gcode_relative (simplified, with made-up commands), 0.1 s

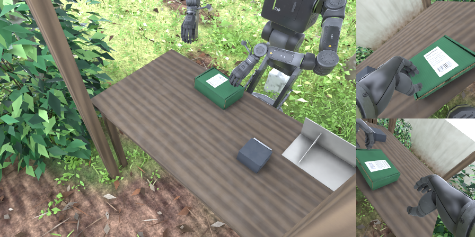R 454 -354 1013, 7 18 -98, 90 42 14, 57, tips 15 11 124, 21 83 125, 4 83 125, -13 84 122, -27 86 109. L 478 20 931, -10 -16 -98, -99 16 7, 27, tips 15 -26 124, 21 -68 125, 4 -68 125, -13 -69 122, -28 -71 109. Base. Camera 1454 579 1898, -44 -46 -77, -72 69 -1

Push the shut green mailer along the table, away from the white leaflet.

T1 G91 G1 X0.0 Y0.0 Z0.0 A0.0 B0.0 C0.0 S57.8
T2 G91 G1 X8.8 Y19.0 Z-2.8 A-1.1 B-2.8 C2.2 S36.1
T2 M100 (thumb) 0.0 5.7 0.0
T2 M100 (index) 0.0 -4.7 -0.1
T2 M100 (middle) 0.0 -5.4 -0.4
T2 M100 (ring) 0.0 -5.6 0.1
T2 M100 (little) 0.0 -6.0 0.0
